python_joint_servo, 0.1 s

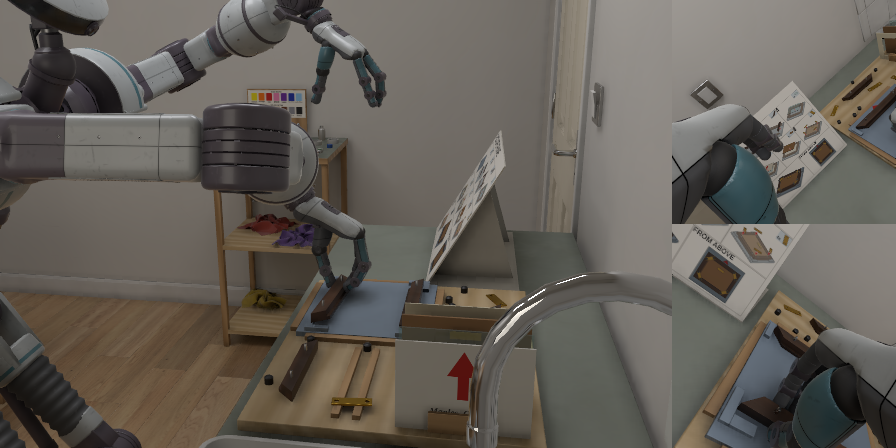R joints 121 8 -106 113 51 -93 111, 596 175 55, 2 -7 -100, 100 -5 3, 17, tips 23 38 153, 30 75 155, 6 76 154. L joints 83 95 -28 119 98 -75 14, 553 475 371, 0 0 -100, -97 25 0, 119, tips 21 14 152, 30 -130 154, 6 -130 154. Torso joints 420. Base. Camera 855 -1153 574, -19 94 -29, 98 19 -2
right.servo_j([2.115, 0.137, -1.845, 1.978, 0.896, -1.615, 1.944])
right.gripper.move(0.017)
right.move_thumb(0.023, 0.038, 0.153)
right.move_index(0.030, 0.075, 0.155)
right.move_middle(0.006, 0.076, 0.154)
left.servo_j([1.441, 1.666, -0.480, 2.082, 1.704, -1.311, 0.236])
left.gripper.move(0.119)
left.move_thumb(0.021, 0.014, 0.152)
left.move_index(0.030, -0.130, 0.154)
left.move_middle(0.006, -0.130, 0.154)
torso.move(0.420)
base.move(0.000, 0.000, 0.000)

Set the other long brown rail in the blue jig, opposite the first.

right.servo_j([2.110, 0.140, -1.847, 1.995, 0.880, -1.619, 1.963])
right.gripper.move(0.002)
right.move_thumb(0.024, 0.052, 0.150)
right.move_index(0.030, 0.066, 0.151)
right.move_middle(0.006, 0.069, 0.152)
